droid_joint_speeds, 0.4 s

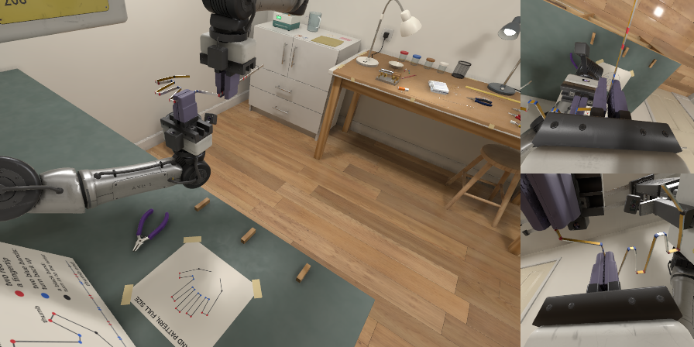R joints 33 5 -80 78 33 100 21, 359 59 367, 0 0 100, -100 -6 0, 0. L joints 75 43 -82 128 81 -95 4, 392 146 369, 0 0 -100, 98 17 0, 7. Torso joints 609. Camera 760 -288 632, -40 65 -65, 81 58 9

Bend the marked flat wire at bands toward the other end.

[0.00, -0.01, 0.00, 0.00, -0.01, 0.00, -0.01, 1.00, 0.00, 0.00, 0.00, 0.00, 0.00, 0.00, 0.00, 1.00, 0.000]
